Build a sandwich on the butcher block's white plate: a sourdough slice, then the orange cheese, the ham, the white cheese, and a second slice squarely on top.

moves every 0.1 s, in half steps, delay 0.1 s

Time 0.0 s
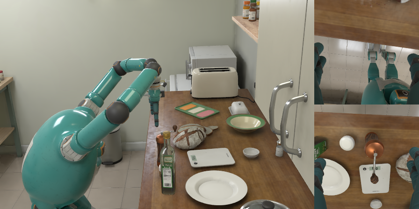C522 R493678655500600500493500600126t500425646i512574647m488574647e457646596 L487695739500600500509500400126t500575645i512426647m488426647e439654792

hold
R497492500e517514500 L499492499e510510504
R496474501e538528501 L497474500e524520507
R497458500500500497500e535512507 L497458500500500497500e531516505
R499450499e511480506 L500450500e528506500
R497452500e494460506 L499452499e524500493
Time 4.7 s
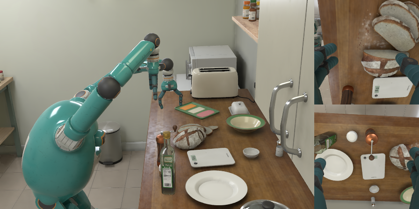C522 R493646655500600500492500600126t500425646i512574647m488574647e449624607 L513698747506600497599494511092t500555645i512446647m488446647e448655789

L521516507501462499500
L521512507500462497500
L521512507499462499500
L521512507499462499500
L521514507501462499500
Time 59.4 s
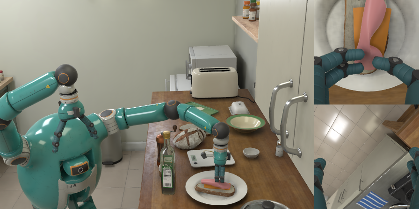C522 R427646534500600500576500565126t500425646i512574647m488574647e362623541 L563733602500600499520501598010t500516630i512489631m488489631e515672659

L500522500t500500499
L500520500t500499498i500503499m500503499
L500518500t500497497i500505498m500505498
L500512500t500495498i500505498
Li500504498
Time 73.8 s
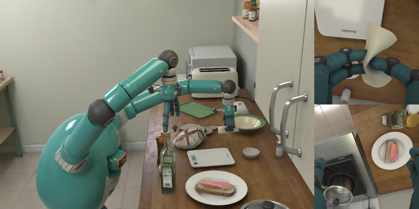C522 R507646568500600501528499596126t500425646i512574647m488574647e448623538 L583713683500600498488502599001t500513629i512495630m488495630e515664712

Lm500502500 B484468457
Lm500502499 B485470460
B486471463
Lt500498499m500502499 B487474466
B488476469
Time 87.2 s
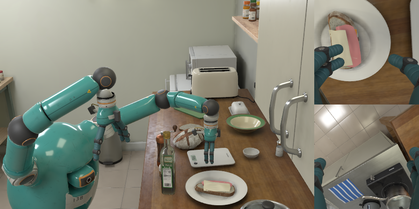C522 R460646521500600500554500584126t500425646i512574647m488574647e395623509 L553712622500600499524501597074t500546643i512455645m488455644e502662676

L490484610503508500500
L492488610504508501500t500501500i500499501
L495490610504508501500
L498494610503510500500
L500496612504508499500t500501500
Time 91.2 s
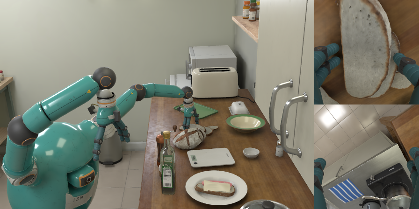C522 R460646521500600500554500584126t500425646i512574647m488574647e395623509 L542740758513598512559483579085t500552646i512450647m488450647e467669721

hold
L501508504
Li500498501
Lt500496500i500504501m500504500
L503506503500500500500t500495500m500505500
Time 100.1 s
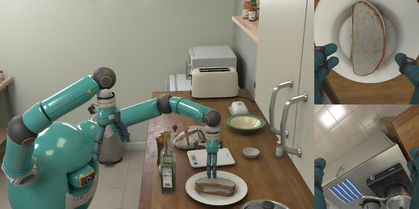C522 R460646521500600500554500584126t500425646i512574647m488574647e395623509 L554717604504600495523504597090t500554645i512447647m488447646e506664665

L486460503503500489500
L493482501503500494500
L500494500
hold
L500500500
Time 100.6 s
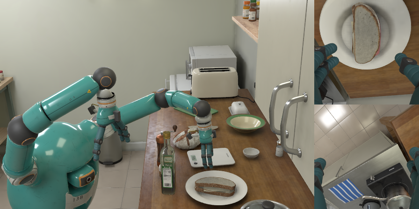C522 R460646521500600500554500584126t500425646i512574647m488574647e395623509 L551707604514599497523500597090t500554645i512447647m488447646e504659668

hold
hold
hold
hold
hold
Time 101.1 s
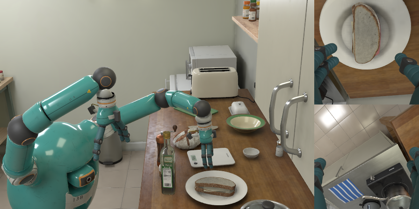C522 R460646521500600500554500584126t500425646i512574647m488574647e395623509 L551707604514599497523500597090t500554645i512447647m488447646e504659668

hold
hold
hold
hold
hold
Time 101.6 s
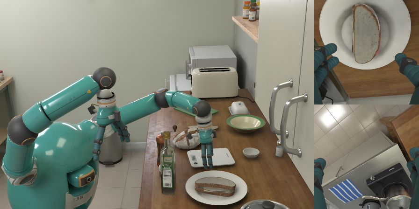C522 R460646521500600500554500584126t500425646i512574647m488574647e395623509 L551707604514599497523500597090t500554645i512447647m488447646e504659668

done
